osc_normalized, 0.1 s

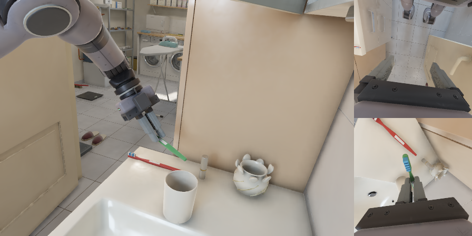R 410 -539 133, 3 -60 -80, 78 -48 39, 11. L 340 -35 339, 0 0 -100, 0 100 0, 94. Camera -85 -742 427, 87 27 -41, 34 -94 10

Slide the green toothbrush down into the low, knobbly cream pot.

[-0.005, -0.069, 0.065, -0.038, -0.172, -0.173, 1.00, 0.000, 0.000, 0.000, 0.000, 0.000, 0.000, -1.00]
